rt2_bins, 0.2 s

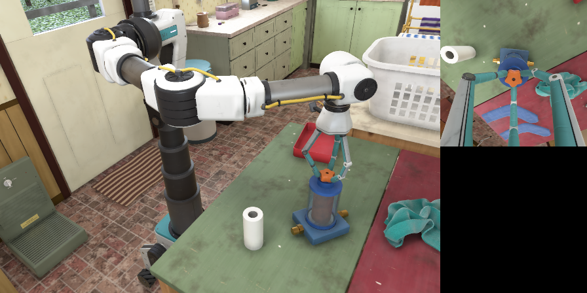R 633 -73 210, 0 0 -100, 88 47 0, 33, tips 0 -22 199, 19 12 199, -21 13 199. Camera 785 -776 771, -48 68 -56, 84 54 -7

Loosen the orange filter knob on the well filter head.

0 128 129 128 128 128 122 227 128 113 134 144 138 136 111 140 137
